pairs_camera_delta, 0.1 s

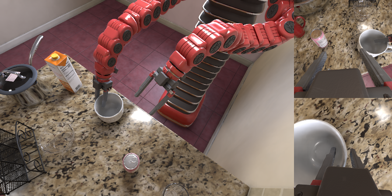R -227 21 714, -27 77 58, -81 -51 30, 34. L -8 18 543, -61 69 39, -61 -72 34, 80. Camera 1623, 6 -51 -86

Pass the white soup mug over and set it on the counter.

R: position x=+4 y=-9 z=-7 rotation rx=-0.1 ry=-0.1 rz=+0.0 grip=+10 | L: position x=+0 y=-1 z=+0
